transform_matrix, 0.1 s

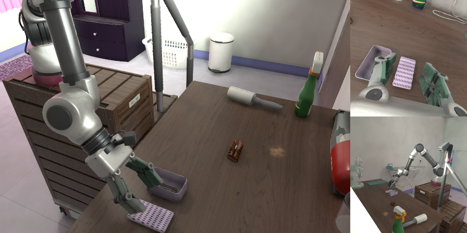R 600 487 82, 0 67 -74, 100 0 0, 68. Camera 929 716 583, -74 -34 -59, -41 91 -1
matrix: 0.002 1.000 0.001 0.600 0.741 -0.002 0.671 0.487 0.671 -0.001 -0.741 0.082; gripper: 0.068

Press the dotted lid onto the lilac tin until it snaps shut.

matrix: 0.003 1.000 0.005 0.601 0.740 -0.006 0.673 0.486 0.673 0.002 -0.740 0.076
